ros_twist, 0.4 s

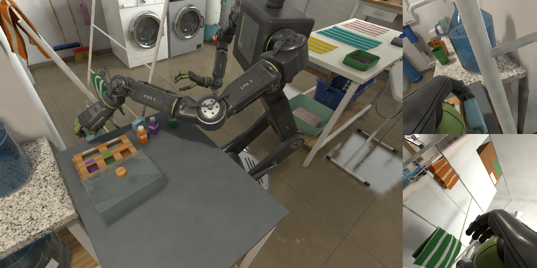R 336 -260 818, 91 -1 -42, 42 -1 91, 45, tips 15 17 125, 21 77 125, 4 77 125, -12 77 122, -28 79 110. L 707 171 926, 24 -23 -94, -84 -54 -8, 50, tips 15 -13 124, 23 -78 125, 6 -78 125, -10 -42 56, -22 -42 51. Base. Camera 471 817 1495, -19 -69 -70, -98 20 6

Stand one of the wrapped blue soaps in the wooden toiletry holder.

right_twist: {linear: {x: 0.000, y: 0.000, z: 0.000}, angular: {x: 0.00, y: 0.00, z: 0.00}}
right_gripper: {position: 0.045}
right_thumb: {thumb_x: 0.000, thumb_y: 0.000, thumb_z: 0.000}
right_index: {index_x: 0.000, index_y: 0.000, index_z: 0.000}
right_middle: {middle_x: 0.000, middle_y: 0.000, middle_z: 0.000}
right_ring: {ring_x: 0.000, ring_y: 0.000, ring_z: 0.000}
right_little: {little_x: 0.000, little_y: 0.000, little_z: 0.000}
left_twist: {linear: {x: -0.017, y: 0.090, z: 0.010}, angular: {x: -0.01, y: 0.00, z: -0.10}}
left_gripper: {position: 0.035}
left_thumb: {thumb_x: 0.000, thumb_y: 0.000, thumb_z: 0.000}
left_index: {index_x: 0.000, index_y: 0.000, index_z: 0.000}
left_middle: {middle_x: 0.000, middle_y: 0.000, middle_z: 0.000}
left_ring: {ring_x: 0.000, ring_y: 0.000, ring_z: 0.000}
left_little: {little_x: 0.000, little_y: 0.000, little_z: 0.000}
cmd_vel: {linear: {x: 0.000, y: 0.000}, angular: {z: 0.000}}
